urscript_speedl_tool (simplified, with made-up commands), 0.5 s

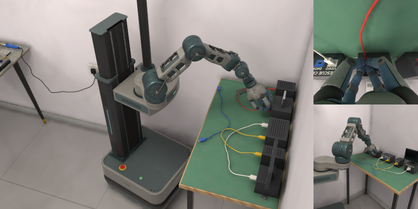R 502 1340 1417, 55 80 -23, 80 -42 44, 0, tips 0 -11 159, 13 0 159, 0 8 157, -9 0 159. Camera 1401, -4 67 74, 100 6 0

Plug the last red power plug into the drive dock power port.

speedl(in_tool([0.000, 0.000, -0.001, 0.00, 0.00, 0.00]), a=5)
rq_move(255)
set_thumb([0.000, 0.000, 0.000])
set_index([0.000, 0.000, 0.000])
set_middle([0.000, 0.000, 0.000])
set_ring([0.000, 0.000, 0.000])
